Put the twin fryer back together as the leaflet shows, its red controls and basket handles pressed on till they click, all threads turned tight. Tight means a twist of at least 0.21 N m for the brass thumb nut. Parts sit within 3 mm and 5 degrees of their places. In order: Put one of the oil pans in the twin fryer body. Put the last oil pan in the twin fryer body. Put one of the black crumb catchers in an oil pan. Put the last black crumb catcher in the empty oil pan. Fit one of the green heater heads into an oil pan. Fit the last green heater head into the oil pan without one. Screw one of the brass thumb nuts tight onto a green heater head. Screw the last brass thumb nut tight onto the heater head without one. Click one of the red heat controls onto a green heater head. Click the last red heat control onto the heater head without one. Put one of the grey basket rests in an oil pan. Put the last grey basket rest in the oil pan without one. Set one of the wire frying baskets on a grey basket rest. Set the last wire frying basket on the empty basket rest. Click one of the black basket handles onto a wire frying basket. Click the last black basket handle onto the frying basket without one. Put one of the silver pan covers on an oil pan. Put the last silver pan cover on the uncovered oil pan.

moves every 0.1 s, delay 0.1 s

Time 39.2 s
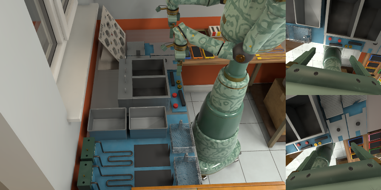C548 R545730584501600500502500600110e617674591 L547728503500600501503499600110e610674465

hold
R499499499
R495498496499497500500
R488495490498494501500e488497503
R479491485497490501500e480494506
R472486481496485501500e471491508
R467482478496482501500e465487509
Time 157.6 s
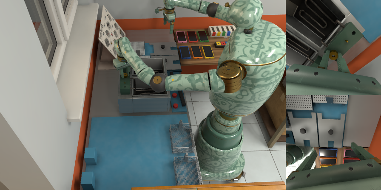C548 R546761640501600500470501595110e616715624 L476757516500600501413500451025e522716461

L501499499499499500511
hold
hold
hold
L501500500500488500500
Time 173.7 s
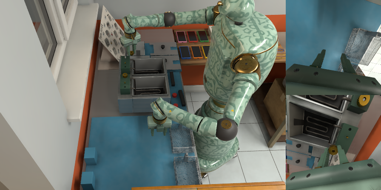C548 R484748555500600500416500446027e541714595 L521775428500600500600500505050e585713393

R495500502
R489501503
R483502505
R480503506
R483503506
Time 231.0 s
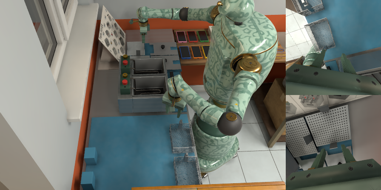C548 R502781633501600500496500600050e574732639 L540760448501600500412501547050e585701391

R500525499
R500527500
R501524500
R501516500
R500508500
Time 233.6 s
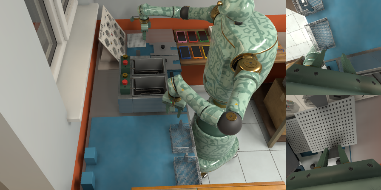C548 R504774634500600500491500600030e575730640 L540760448501600500412501547050e585700391

R511465463500466500500
R511468457499461500500
R511469453499458499500
R511470452500458500500
R511473453500461500500e486483496
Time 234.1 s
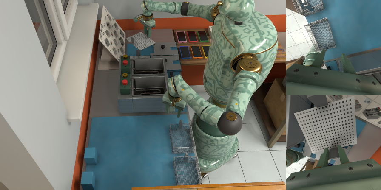C548 R510757614500600500433500574030e573724642 L540760448501600500412501547050e585700391

R511477456500467500500e486481496
R509483464499476500500e487483496
R507489472499483500500e490488496
R505494477499488500500
R505495478500490500500
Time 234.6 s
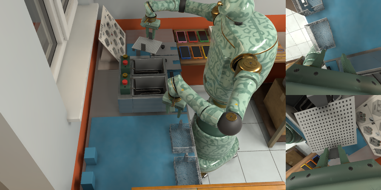C548 R514748595500600501407500536030e567716640 L540760448501600500412501547050e585701391

R505497473500487500500
R504499468500484501500e486497488
R502500472499486501500
R501502478499489501500
R499504478499490500500
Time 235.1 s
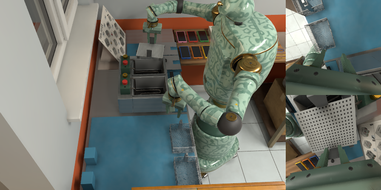C548 R516748582499600501401499514030e561714635 L540760448501600500412501547050e585701391

R497507473500489500500
R493511468500490500500
R490514467500493500500
R490512473499496500500
R493508482499498500500
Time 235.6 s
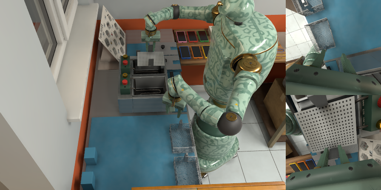C548 R513753567500600501400500497030e554719624 L540760448501600500412501547050e585701391

R497503492
hold
R501499500
hold
R500500500
R499504500e501507497
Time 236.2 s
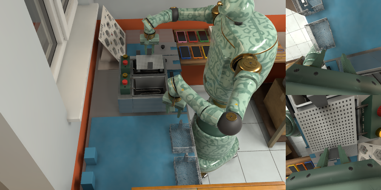C548 R511755564500600500400500496030e551721620 L540760448501600500412501547050e585701391

R499509500500499499500
R500513500
R500515500
R500521500499500501500
R500527500
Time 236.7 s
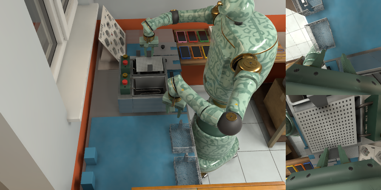C548 R511761563501600501400501496030e552725618 L540760448501600500412501547050e585701391

R500533500e511528493
R499534500e511528491
R500530500e510524492
R500524500
R500516500
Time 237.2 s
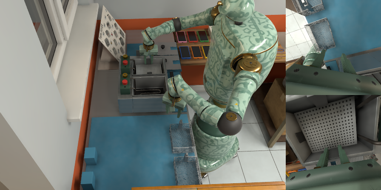C548 R510777564501600500400501496030e558738615 L540760448501600500412501547050e585701391

R500512500
hold
hold
R500500500
hold
R500501500500500500510
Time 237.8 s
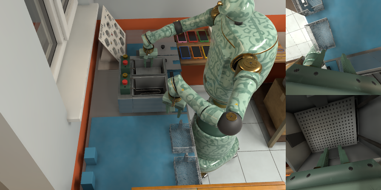C548 R510782564500600500400500495030e559741614 L540760448501600500412501547050e585700391

hold
hold
R501499500
R501498500
R501492500
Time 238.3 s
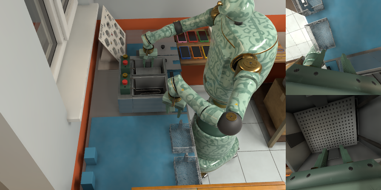C548 R510782564500600500400500495040e559742614 L540760448501600500412501547050e585701391

R500484500
R500473500
R500465500
R500466502
R499473505500500500510
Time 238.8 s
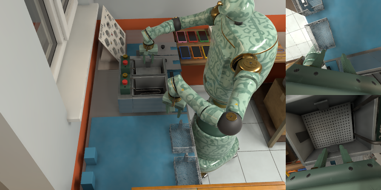C548 R510772563500600500400500496040e556735616 L540760448501600500412501547050e585700391

R495483514e499490507
R491492524e504497509
R488503535e509504511
R485510543e512507512
R484516546e513511509
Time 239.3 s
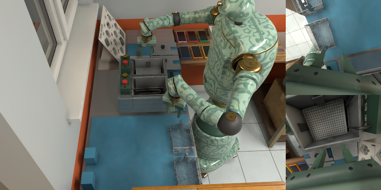C548 R506765573500600500400500496050e556730621 L540760448501600500412501547050e585701391

R483519546500500500500e512512506
R483521546e510513503
R483521545
R485519541
R487516535
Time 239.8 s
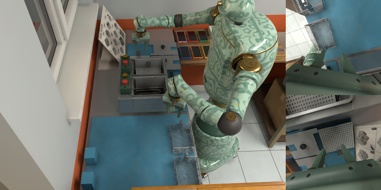C548 R498775596501600499400501495050e562736624 L540760448501600500412501547050e585701391

R491512525
R494508516
R497504508
hold
hold
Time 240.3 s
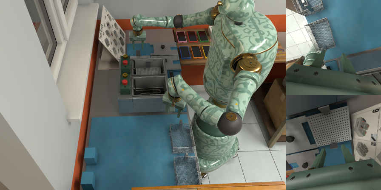C548 R493781608501600500400501495050e562737624 L540760448501600500412501547050e585701391

hold
hold
R500507500
R500516501501500500500
R501525501
R501527501
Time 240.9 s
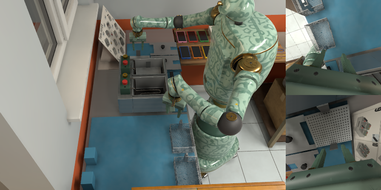C548 R493783608501600500400501495050e563738623 L540760448501600500412501547050e585701391

R501524500
R500516500
R500508500
hold
hold
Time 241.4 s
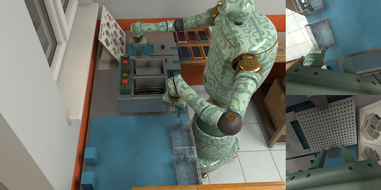C548 R493794609501600501400501495050e564742621 L540760448501600500412501547050e585701391

R501499500500500500460
R501500500500500500460
R500500500500500500460
R500500500500500500490
R500498500500500500490
R500492500500500500490
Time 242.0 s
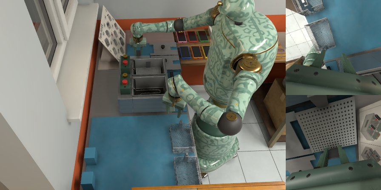C548 R493794608501600501400501495030e564742621 L540760448501600500412501547050e585701391

R500484500
R500480500
R501482500
R500489499
R500495500
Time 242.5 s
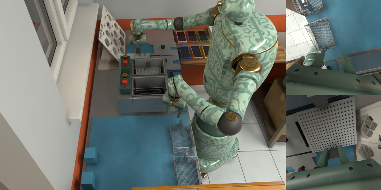C548 R493788609501600501400501495030e563739622 L540760448501600500412501547050e585700391

hold
R501499500
R501498499
R501491499
R501481499
R501468498499500500500
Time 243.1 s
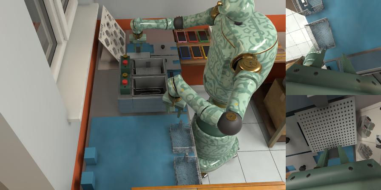C548 R493786608501600501400501495030e563739623 L540760448501600500412501547050e585701391

R501457497
R501448496
R501444495
R502443489
R504445483e489459508
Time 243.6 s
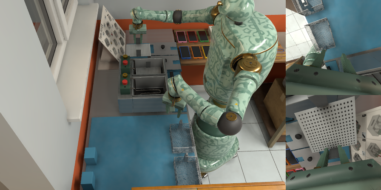C548 R493764607501600501400501495030e560728627 L540760448501600500412501547050e585700391

R506450474e490456506
R508457466e490461501
R511470456
R512483449
R513493445
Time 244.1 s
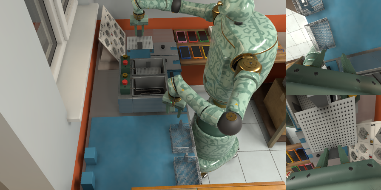C548 R497741592500600501400500495030e554709628 L540760448501600500412501547050e585701391

R513497443
R513501443e484499474
R513503444e484502471
R513505444e485503469
R513506445
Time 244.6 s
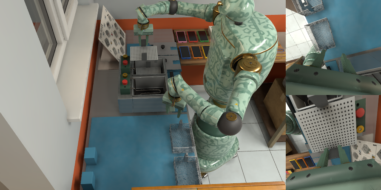C548 R503740563501600501400501496030e547706616 L540760448501600500412501547050e585701391

R513506444
R513507445
R513507446e490505461
R512509449
R509515459
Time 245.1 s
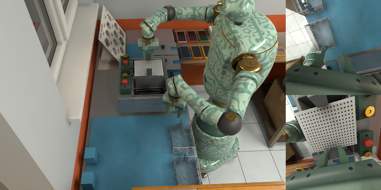C548 R510744535501600501400501496030e540707597 L540760448501600500412501547050e585701391

R507521472
R504522486
R502518495
R500510500
R501503500499500500500
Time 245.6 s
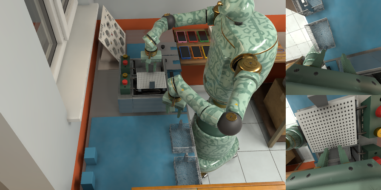C548 R513754522501600501400501496030e540713587 L540760448501600500412501547050e585701391

hold
hold
R499504501
R497510501
R498513500500500500500
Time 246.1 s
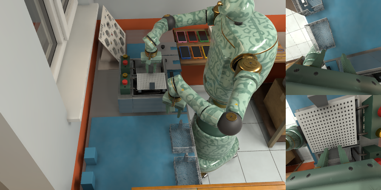C548 R513755522501600500400501496030e540715587 L540760448501600500412501547050e585701391

R499515500e503514497
R500520500e505519497
R500527500
R500533500
R500535500
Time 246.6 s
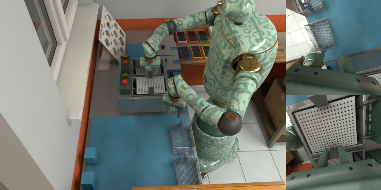C548 R512766522501600500400501496030e542723586 L540760448501600500412501547050e585700391

R500530500
R500523500
R500517500
R500511500
R500506500
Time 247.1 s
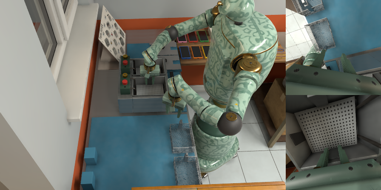C548 R512780522501600501400501496030e546732585 L540760448501600500412501547050e585700391

R500501500
hold
hold
R500500500500500500510 L503502493500498500486
R500499500 L505504483500495500500
